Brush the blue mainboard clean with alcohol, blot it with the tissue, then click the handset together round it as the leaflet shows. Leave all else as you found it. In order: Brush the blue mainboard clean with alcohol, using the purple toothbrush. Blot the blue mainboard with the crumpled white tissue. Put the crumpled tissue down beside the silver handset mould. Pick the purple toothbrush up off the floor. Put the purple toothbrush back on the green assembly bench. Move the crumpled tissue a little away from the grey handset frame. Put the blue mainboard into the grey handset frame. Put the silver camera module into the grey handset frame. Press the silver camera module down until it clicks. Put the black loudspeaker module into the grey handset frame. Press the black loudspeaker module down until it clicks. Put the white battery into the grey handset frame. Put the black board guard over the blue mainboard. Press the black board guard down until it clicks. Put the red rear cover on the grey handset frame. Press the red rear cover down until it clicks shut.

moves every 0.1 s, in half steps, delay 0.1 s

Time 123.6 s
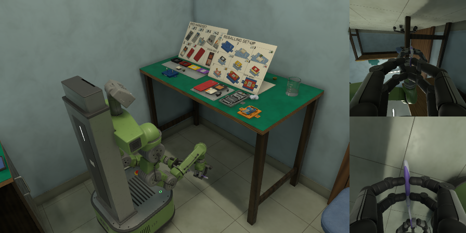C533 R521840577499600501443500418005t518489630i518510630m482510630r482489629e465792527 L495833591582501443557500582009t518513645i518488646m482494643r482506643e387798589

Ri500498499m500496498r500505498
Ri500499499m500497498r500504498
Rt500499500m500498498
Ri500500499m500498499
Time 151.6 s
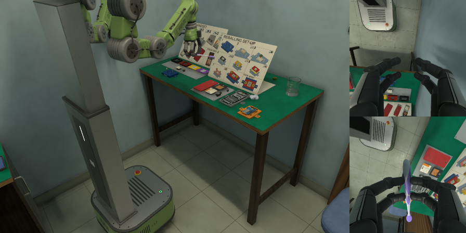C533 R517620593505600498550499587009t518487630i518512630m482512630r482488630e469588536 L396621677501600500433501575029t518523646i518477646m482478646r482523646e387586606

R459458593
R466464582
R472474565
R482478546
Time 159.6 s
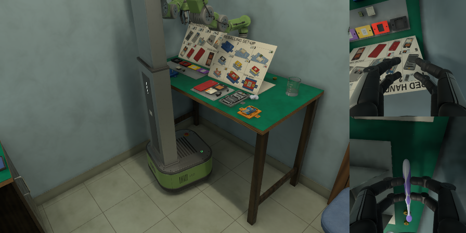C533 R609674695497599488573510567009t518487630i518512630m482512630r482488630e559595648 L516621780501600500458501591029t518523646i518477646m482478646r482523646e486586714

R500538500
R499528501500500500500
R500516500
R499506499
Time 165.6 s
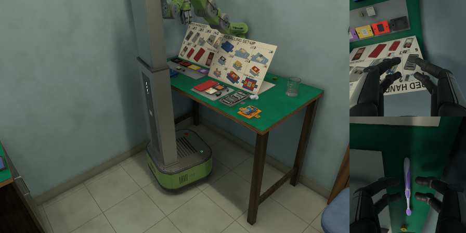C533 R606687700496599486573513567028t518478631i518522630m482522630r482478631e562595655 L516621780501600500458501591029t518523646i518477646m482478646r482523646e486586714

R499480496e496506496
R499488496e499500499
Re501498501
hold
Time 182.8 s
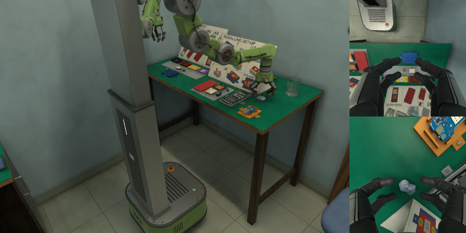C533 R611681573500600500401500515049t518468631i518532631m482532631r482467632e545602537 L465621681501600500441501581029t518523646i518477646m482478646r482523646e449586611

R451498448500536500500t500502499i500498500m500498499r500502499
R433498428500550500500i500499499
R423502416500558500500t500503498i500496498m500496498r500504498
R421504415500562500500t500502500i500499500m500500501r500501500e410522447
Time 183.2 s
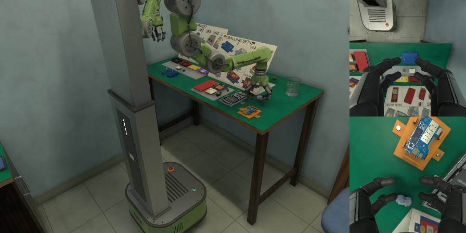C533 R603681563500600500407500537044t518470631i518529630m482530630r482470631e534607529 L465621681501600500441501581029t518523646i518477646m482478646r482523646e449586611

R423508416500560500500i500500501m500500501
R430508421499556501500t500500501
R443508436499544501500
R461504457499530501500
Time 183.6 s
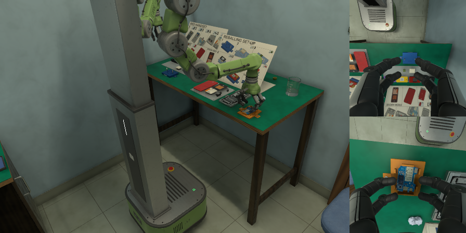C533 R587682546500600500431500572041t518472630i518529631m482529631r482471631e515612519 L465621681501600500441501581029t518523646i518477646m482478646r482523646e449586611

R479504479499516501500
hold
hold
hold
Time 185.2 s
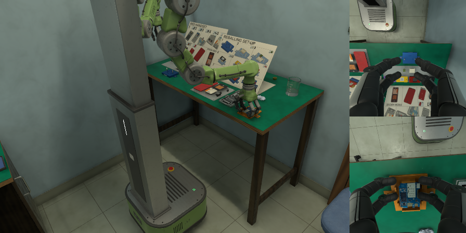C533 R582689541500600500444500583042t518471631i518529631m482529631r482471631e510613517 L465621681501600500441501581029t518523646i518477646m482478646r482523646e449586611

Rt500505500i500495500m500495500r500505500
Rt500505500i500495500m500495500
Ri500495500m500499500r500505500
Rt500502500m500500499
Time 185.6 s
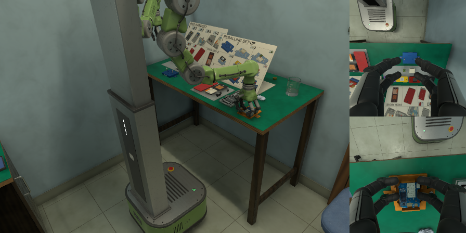C533 R582689541500600500443500582033t518476631i518524631m482527631r482475631e510613517 L465621681501600500441501581029t518523646i518477646m482478646r482523646e449586611

hold
Rt500498499i500498499m500497498r500502499
Rt500500499i500496498m500493498r500504498
Ri500495498m500492498r500505498
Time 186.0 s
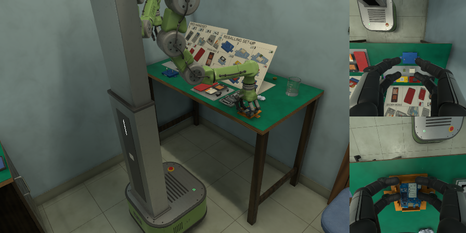C533 R582689541500600500444500583029t518477631i518522631m482528631r482478630e510613517 L465621681501600500441501581029t518523646i518477646m482478646r482523646e449586611

Rt500503499i500494498m500490497r500507498
Rt500503499i500494498m500490497r500508497
Rt500503499m500489497
Ri500494497m500489496r500509496
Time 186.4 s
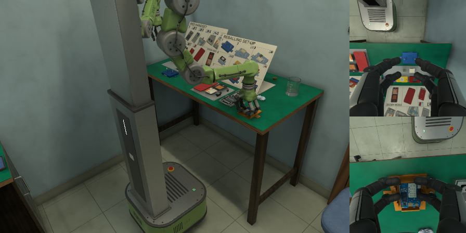C533 R582689541500600500444500583025t518479629i518519630m482526631r482478630e510613517 L465621681501600500441501581029t518523646i518477646m482478646r482523646e449586611

hold
Ri500494497
hold
hold
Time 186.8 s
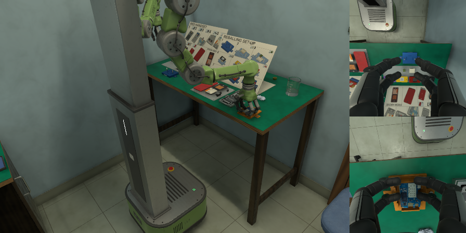C533 R582689541500600500444500583023t518480629i518519630m482526631r482478630e510613517 L465621681501600500441501581029t518523646i518477646m482478646r482523646e449586611

Rt500498502i500503501m500494500r500501500
hold
R500498497i500504501m500493499
R500494497i500502501m500492499r500502500
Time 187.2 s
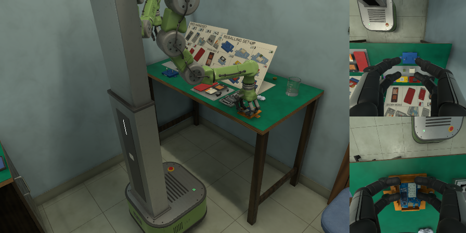C533 R582689541500600500443500582027t518479630i518521630m482526632r482477631e510613517 L465621681501600500441501581029t518523646i518477646m482478646r482523646e449586611

R500486500m500491498
R499478511i500499500m500492498
R498476537500498500500m500492498
R494480562r500506498
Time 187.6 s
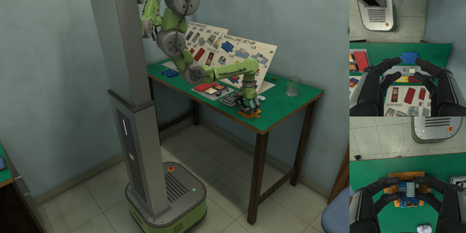C533 R582686542500600500444500583028t518478631i518522631m482523632r482475632e510613517 L465621681501600500441501581029t518523646i518477646m482478646r482523646e449586611

R492488590500498500500m500493497r500507497
R489496608500498500500r500508497
R490500618501496499500m500493496r500509496
R490500616503496500500
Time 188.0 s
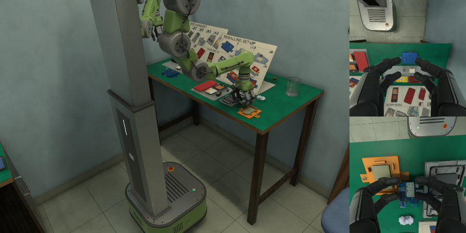C533 R580684562500600499442501581028t518478631i518522631m482522632r482474633e515612521 L465621681501600500441501581029t518523646i518477646m482478646r482523646e449586611

R491504601r500510495
R492508585503498500500m500492496r500511495
R494510553r500511495
R496508525m500491495r500511495
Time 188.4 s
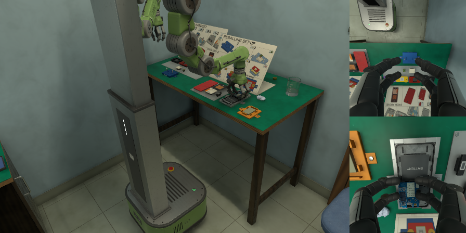C533 R579685583500600499440501580028t518478631i518522631m482523632r482475632e522611531 L465621681501600500441501581029t518523646i518477646m482478646r482523646e449586611

R498506507r500512495
Rr500512494
Rm500490495r500513494
hold
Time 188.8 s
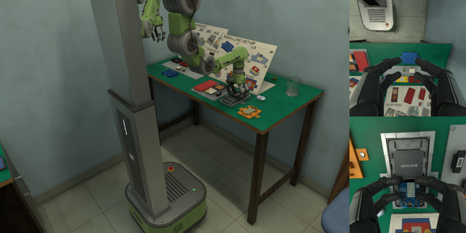C533 R579686585500600500440500580028t518478631i518522631m482524631r482476631e523611533 L465621681501600500441501581029t518523646i518477646m482478646r482523646e449586611

Rr500513494
R501500499m500488494r500514494
R500504500500498503500
R500508500m500487494
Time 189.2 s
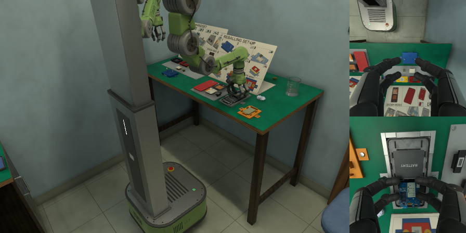C533 R579686585500600500440500580028t518478631i518522631m482524631r482476631e523611533 L465621681501600500441501581029t518523646i518477646m482478646r482523646e449586611

R500510500r500515493
R501508499m500486493
R500506500
R499504499m500485493r500516493
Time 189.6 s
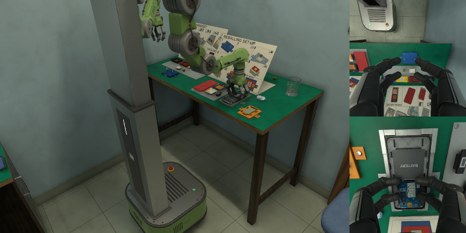C533 R579688585499600500440500580028t518478631i518522631m482524631r482476631e524611534 L465621681501600500441501581029t518523646i518477646m482478646r482523646e449586611

hold
Ri500498499m500491496r500509496
Rt500503499i500495498m500492497r500508497
Rt500505498i500492497m500490496r500510496
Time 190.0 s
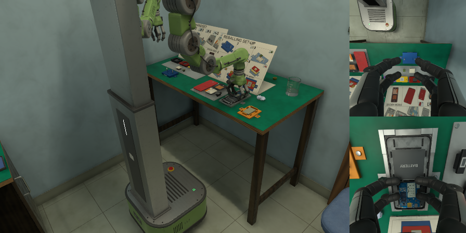C533 R579688585499600500440500580027t518478631i518521630m482524631r482476631e524611534 L465621681501600500441501581029t518523646i518477646m482478646r482523646e449586611

R497502497t500505498i500492497
R499498496t500498501i500504502m500497500r500503500
R499498496500502500500m500496500
R497498497m500496499r500504499
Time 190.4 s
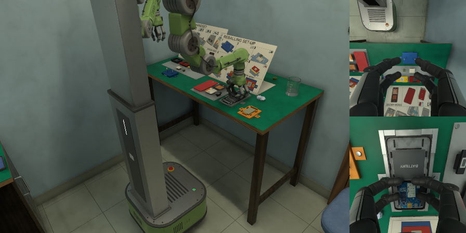C533 R579688585499600500440500580019t518481630i518516629m482524631r482476631e524611533 L465621681501600500441501581029t518523646i518477646m482478646r482523646e449586611

R497500497m500495499
R497502497r500505499
Ri500501500m500494498
Rr500506498
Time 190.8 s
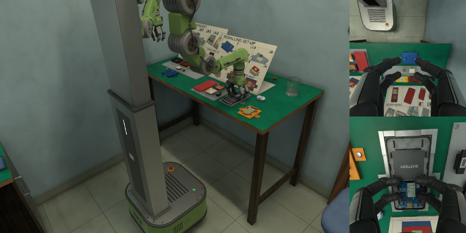C533 R579688585500600500440500580027t518479631i518521631m482524632r482476631e524611533 L465621681501600500441501581029t518523646i518477646m482478646r482523646e449586611

Rm500493498
Rr500507498
Rt500498500i500502500m500494498r500505498
Rt500493500i500509500m500500498r500499498
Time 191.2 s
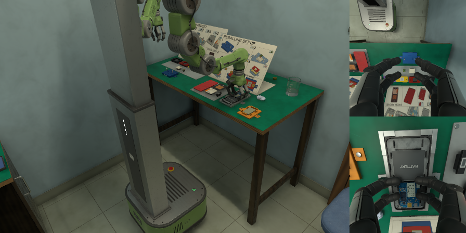C533 R579688585500600500440500580027t518479631i518521631m482524632r482476631e524611533 L465621681501600500441501581029t518523646i518477646m482478646r482523646e449586611

Rt500491500i500510500m500504498r500496498
R499502499t500492500i500510500m500505498r500495498
Rt500493501i500507500m500506500r500495500
R500502497t500494502i500505500r500496501
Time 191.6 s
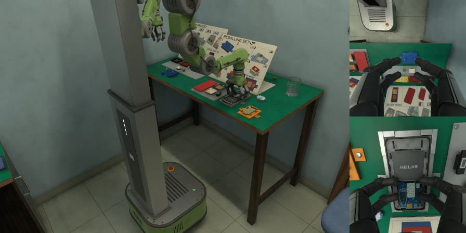C533 R579689585499600500440500580043t518471630i518530630m482527630r482472629e524611533 L465621681501600500441501581029t518523646i518477646m482478646r482523646e449586611

R500502497503500500500t500496501m500503501
hold
Rt500497501
R500500497500500500500
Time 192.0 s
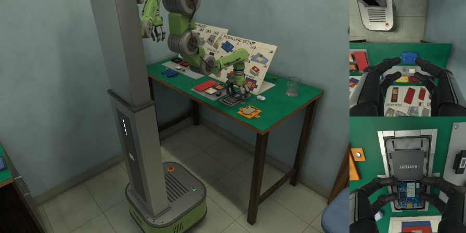C533 R579689585499600501440499580049t518468630i518533630m482531630r482470630e524611533 L465621681501600500441501581029t518523646i518477646m482478646r482523646e449586611

R500494497i500500501
R500490497i500499500r500498500
R500488497t500501501i500497500r500499500
Rt500502500
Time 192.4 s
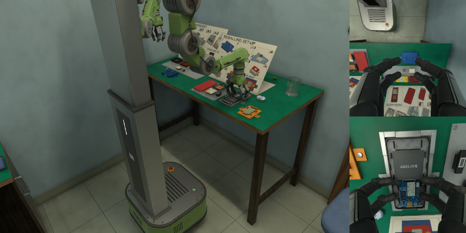C533 R579687585499600501440499580052t518466631i518533631m482531630r482469630e524611533 L465621681501600500441501581029t518523646i518477646m482478646r482523646e449586611

R499496499t500503500
hold
hold
R497490505t500500499i500499500m500499500r500501500
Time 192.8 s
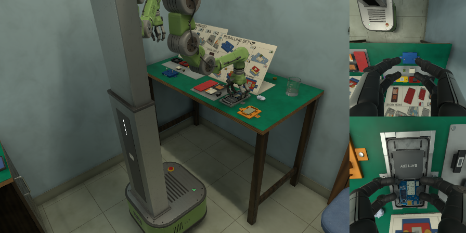C533 R579687585499600501440499580047t518469631i518531631m482531630r482469630e523611533 L465621681501600500441501581029t518523646i518477646m482478646r482523646e449586611

R493482517t500505499i500493500m500493500r500507500
R489476545t500510500i500488500m500488500r500512500
R483478574t500513500i500488500m500488500r500512500
R479486597499498499500t500510500i500489500m500489500r500511500
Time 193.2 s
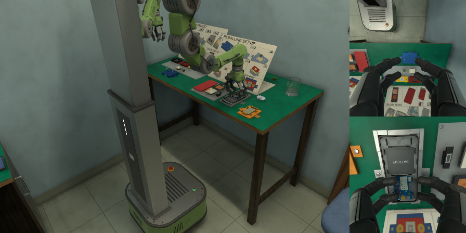C533 R578684589499600501440499580037t518473630i518526631m482526631r482474630e524610535 L465621681501600500441501581029t518523646i518477646m482478646r482523646e449586611

R477498601t500507500i500495500m500495500r500505500
R481502584t500499500i500499500m500499500r500501500
R485504556t500496499i500496498m500496498r500504498
R491502526t500498500i500498500m500498500r500502500
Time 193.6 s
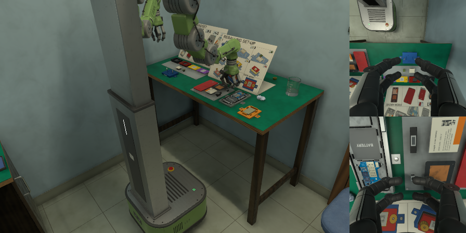C533 R573683611500600499440501580019t518482631i518517631m482517631r482483631e529605548 L465621681501600500441501581029t518523646i518477646m482478646r482523646e449586611

Ri500499500m500499500r500501500
R499498496t500504499i500497499m500498499r500502499
Rt500503500i500500501m500500501r500500501
Ri500498500m500498500r500502500
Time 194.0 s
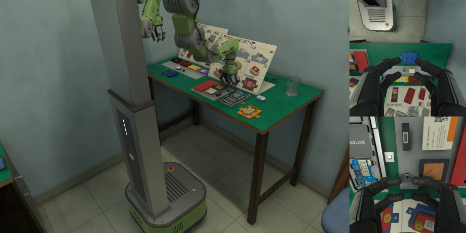C533 R572683613500600500440500580016t518483630i518514630m482514630r482485630e529604551 L465621681501600500441501581029t518523646i518477646m482478646r482523646e449586611

Rt500503499i500496498m500496498r500505498
R501502499t500501500i500501500m500501500r500499500
R501504499r500498501
R503508497t500500501
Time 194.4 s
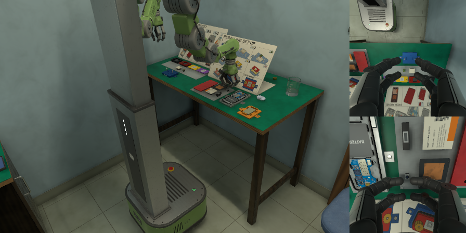C533 R573684613500600500440500580011t518485629i518512629m482512629r482488629e529604551 L465621681501600500441501581029t518523646i518477646m482478646r482523646e449586611

R503514497500502500500
R503518497
R501516499
R500514500
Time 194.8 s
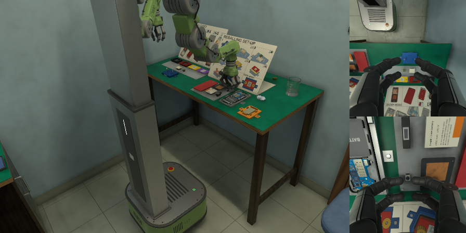C533 R574687613500600500440500580014t518485630i518515630m482515630r482485631e530604552 L465621681501600500441501581029t518523646i518477646m482478646r482523646e449586611

R499510499
hold
hold
R500500497
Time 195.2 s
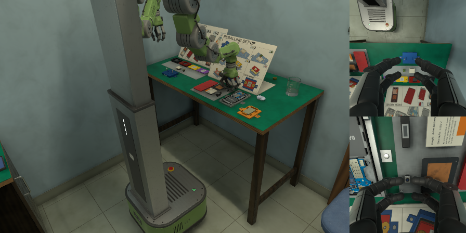C533 R573689613500600500440500580014t518485630i518515630m482515630r482485631e531604553 L465621681501600500441501581029t518523646i518477646m482478646r482523646e449586611

hold
hold
Rt500506500i500495500m500496500r500505500
hold
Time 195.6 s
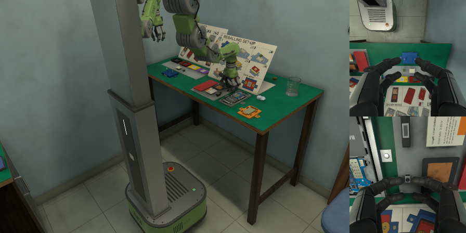C533 R574689613500600500440500580014t518485630i518515630m482515630r482485631e531604553 L465621681501600500441501581029t518523646i518477646m482478646r482523646e449586611

Rm500495500r500505500
Rt500503500i500495500m500495500r500505500
Rt500498500i500500499m500495500r500505500
Ri500500499m500495500r500505500
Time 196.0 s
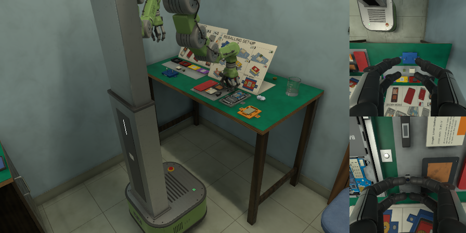C533 R574689613500600500440500580005t518490631i518511631m482510630r482490631e531604553 L465621681501600500441501581029t518523646i518477646m482478646r482523646e449586611

Rt500500499i500499499m500498500r500502499
Rt500503499i500496499m500498499r500503498
Rt500505498i500493497m500495496r500505496
Rt500501500i500499500m500499499r500501499
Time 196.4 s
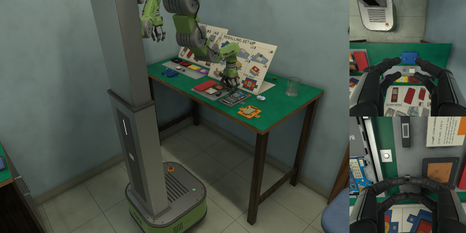C533 R574689613500600500440500580005t518490630i518511630m482507630r482493631e531604553 L465621681501600500441501581029t518523646i518477646m482478646r482523646e449586611

Rt500502499i500496498m500496498r500504498
Rt500504497i500493496m500493497r500507497
Rt500505497r500508496
Rt500506497i500491495m500492496r500508496
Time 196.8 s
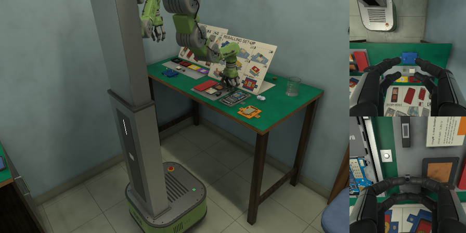C533 R574689613500600500440500580005t518490630i518511630m482506630r482494630e531604553 L465621681501600500441501581029t518523646i518477646m482478646r482523646e449586611

hold
Rr500508495
hold
R499494499
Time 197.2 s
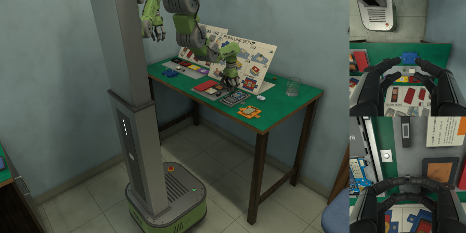C533 R574689613500600500440500580005t518490631i518511631m482506630r482494630e531604553 L465621681501600500441501581029t518523646i518477646m482478646r482523646e449586611

R500488497
R508482491
R522474480
R542474463
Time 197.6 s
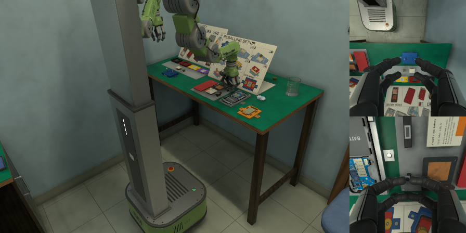C533 R575686612500600500440500580005t518490631i518511631m482506630r482494630e531604552 L465621681501600500441501581029t518523646i518477646m482478646r482523646e449586611

R563484444
R572494436
R569502439
R551508455
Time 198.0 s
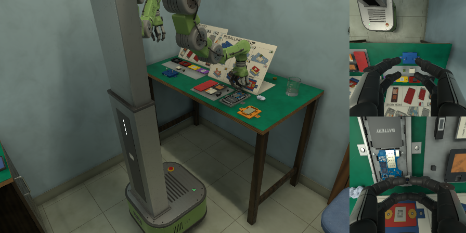C533 R587684601500600500440500580005t518490631i518511631m482506630r482494630e534604547 L465621681501600500441501581029t518523646i518477646m482478646r482523646e449586611

R530510473
R511506488
R502502496
hold
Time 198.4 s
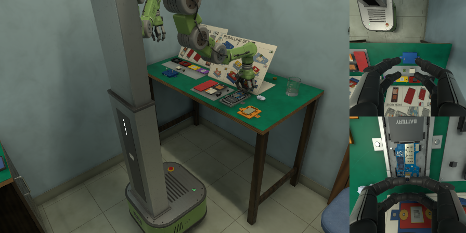C533 R593686596499600500440500580005t518490631i518511631m482506630r482494630e538604546 L465621681501600500441501581029t518523646i518477646m482478646r482523646e449586611

hold
hold
R499502499
R499506499500498500500
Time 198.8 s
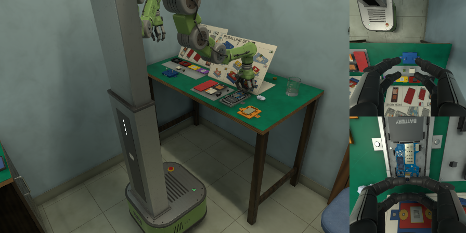C533 R593686596500600500440500580005t518490631i518511631m482506630r482494630e538603546 L465621681501600500441501581029t518523646i518477646m482478646r482523646e449586611

R499508499
R499508499
R499508499
R499506499
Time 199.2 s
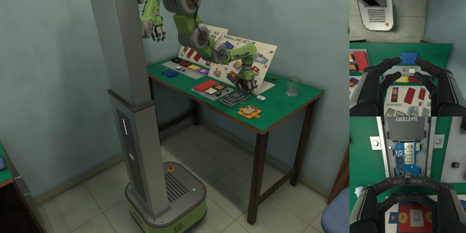C533 R593687597500600500440500580005t518490631i518511631m482506630r482494630e539603546 L465621681501600500441501581029t518523646i518477646m482478646r482523646e449586611

hold
hold
Rt500504498i500493497m500494497r500506497
Rt500501499i500498499m500498499r500502499
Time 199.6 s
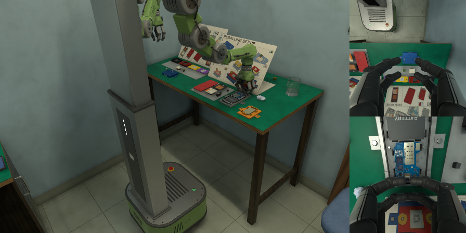C533 R593688597500600500440500580005t518490631i518511631m482506630r482494630e539603547 L465621681501600500441501581029t518523646i518477646m482478646r482523646e449586611

Rt500499500i500501500m500501500r500499500
Rt500498500
Rt500497500i500503500m500502500r500498500
R500500497501500499500t500497500i500503500m500502499r500498499
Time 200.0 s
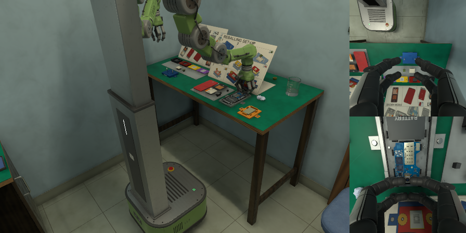C533 R593688597500600500440500580007t518489631i518511631m482507630r482493631e539603547 L465621681501600500441501581029t518523646i518477646m482478646r482523646e449586611

Rt500496500i500504500m500506500r500494500
Rt500498500i500502500m500506500r500494500
hold
hold
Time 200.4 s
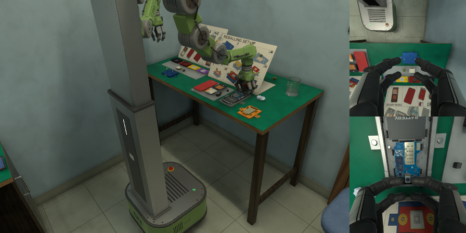C533 R593688597500600500440500580014t518485631i518515631m482513630r482488630e538604546 L465621681501600500441501581029t518523646i518477646m482478646r482523646e449586611

hold
R499496499r500499500
R499492499
R499490499
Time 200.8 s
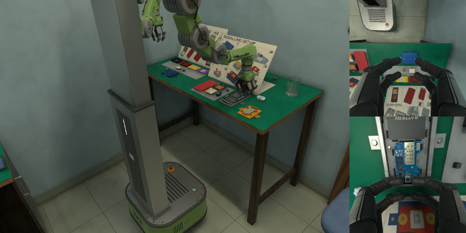C533 R593688597500600500440500580014t518485631i518515631m482514630r482486630e538604546 L465621681501600500441501581029t518523646i518477646m482478646r482523646e449586611

R499490499
hold
R500496497
hold
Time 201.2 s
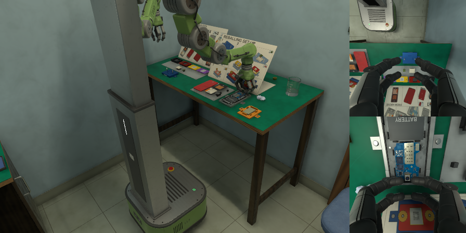C533 R593687597500600500440500580014t518485631i518515631m482514630r482486630e538604546 L465621681501600500441501581029t518523646i518477646m482478646r482523646e449586611

hold
Rt500503500i500497500m500498500r500503500
Rt500505500i500495500m500496500r500505500
Rt500505500m500496500
